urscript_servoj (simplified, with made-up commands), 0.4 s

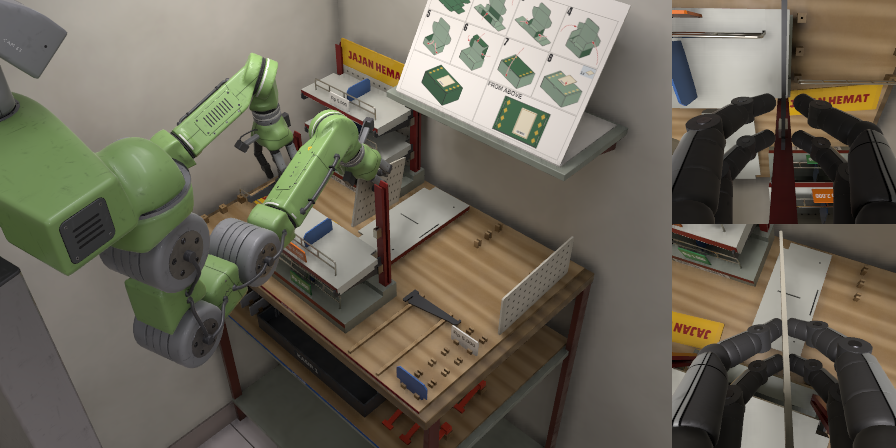R joints -6 0 82 24 156 83 -117, 702 -135 1104, 58 6 -81, 14 -99 3, 0, tips 18 -6 146, 18 8 145, -18 7 146, -18 -6 146. L joints -15 21 63 27 129 135 42, 618 59 1102, 9 -1 -100, 22 97 1, 14, tips 19 15 147, 18 -15 146, -18 -16 146, -18 16 146. Torso joints 828. Base. Camera -357 -872 2062, 60 48 -64, 58 -81 -6
right: servoj([-0.1010, -0.0032, 1.4367, 0.4217, 2.7207, 1.4551, -2.0340])
right: rq_move(255)
right: set_thumb([0.018, -0.006, 0.146])
right: set_index([0.018, 0.008, 0.145])
right: set_middle([-0.018, 0.007, 0.146])
right: set_ring([-0.018, -0.006, 0.146])
left: servoj([-0.2590, 0.3711, 1.1032, 0.4703, 2.2524, 2.3514, 0.7252])
left: rq_move(226)
left: set_thumb([0.019, 0.015, 0.147])
left: set_index([0.018, -0.015, 0.146])
left: set_middle([-0.018, -0.016, 0.146])
left: set_ring([-0.018, 0.016, 0.146])
set_torso([0.828])
set_base([0.000, 0.000, 0.0000])

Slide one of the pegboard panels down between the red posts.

right: servoj([-0.0164, -0.2689, 1.4651, 0.8734, 2.8874, 1.7071, -2.4909])
right: set_thumb([0.018, 0.018, 0.131])
right: set_index([0.018, -0.026, 0.123])
right: set_middle([-0.018, -0.028, 0.121])
right: set_ring([-0.018, 0.029, 0.121])
left: servoj([-0.2930, 0.5122, 1.0618, 0.3657, 2.1758, 2.4767, 0.8232])
left: rq_move(224)
left: set_index([0.018, -0.016, 0.147])
